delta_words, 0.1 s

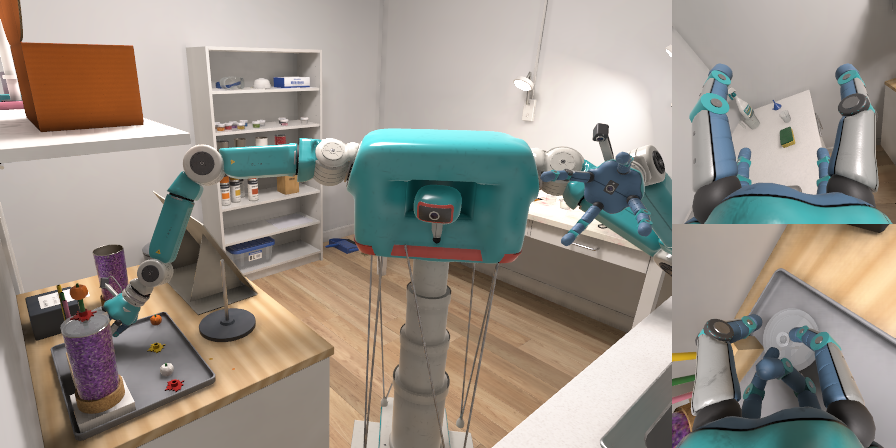R -578 635 915, -65 70 -30, 63 71 30, 9, tips 0 -39 123, 17 0 126, 0 -17 79, -17 0 125. L 375 185 613, -71 7 -70, -67 -34 66, 126, tips 0 73 123, 73 0 123, 0 -73 123, -73 0 123. Base. Camera 674, 0 34 94, 100 -1 0

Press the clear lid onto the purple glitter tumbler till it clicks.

R right 12 up 17 away 5 tipaway 0 close 1t500500500i502500498m500500500r498500498 L right 1 B500500500
